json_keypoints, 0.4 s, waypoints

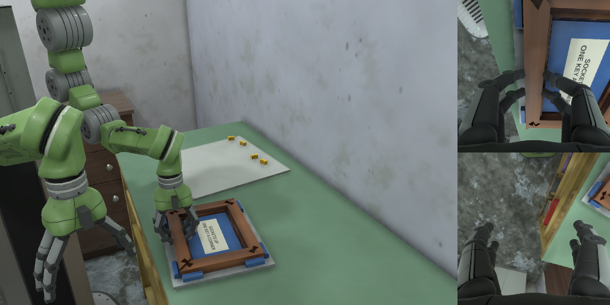R 632 -66 205, 0 0 -100, 0 100 0, 126, tips 18 -74 147, 18 74 147, -18 74 147, -18 -74 147. L 479 216 40, 0 0 -100, 47 88 0, 24, tips 18 20 145, 18 -20 145, -18 -20 145, -18 20 145. Base. Camera 1204 -241 653, -68 61 -42, 69 73 -5
{"right": {"points": [632.2, -65.6, 324.8, 631.9, -138.7, 204.9, 631.9, 7.4, 204.8], "thumb": [18.4, -73.8, 146.7], "index": [18.4, 73.6, 146.7], "middle": [-18.4, 73.6, 146.7], "ring": [-18.4, -73.6, 146.7]}, "left": {"points": [479.1, 216.8, 159.9, 489.3, 235.7, 39.8, 468.9, 196.9, 40.0], "thumb": [18.5, 20.2, 144.8], "index": [18.4, -19.7, 145.0], "middle": [-18.4, -19.9, 144.9], "ring": [-18.4, 19.9, 144.9]}, "base": [0.0, 0.0, 0.000]}

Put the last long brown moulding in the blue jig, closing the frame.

{"right": {"points": [632.1, -65.7, 324.7, 631.9, -138.7, 204.7, 631.9, 7.4, 204.7]}, "left": {"points": [479.6, 216.5, 153.9, 489.3, 235.7, 33.8, 469.0, 196.8, 34.0], "thumb": [18.5, 21.4, 144.9], "index": [18.4, -20.5, 145.7], "middle": [-18.4, -20.7, 145.6], "ring": [-18.4, 20.6, 145.6]}}
